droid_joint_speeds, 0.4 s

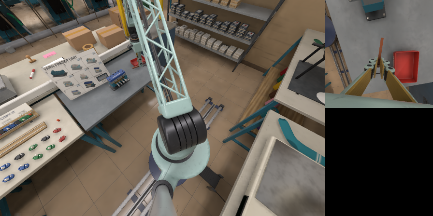R joints 40 56 86 0 37 -100, 709 -572 906, 0 0 -100, 86 -51 0, 9. Torso joints 240. Base. Camera 14 152 1653, 26 -44 -86, -86 -51 0

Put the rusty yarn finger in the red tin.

[0.04, 0.17, -0.50, 0.00, 0.34, -0.04, 1.00, 0.000, 0.000, -0.001, 0.000]
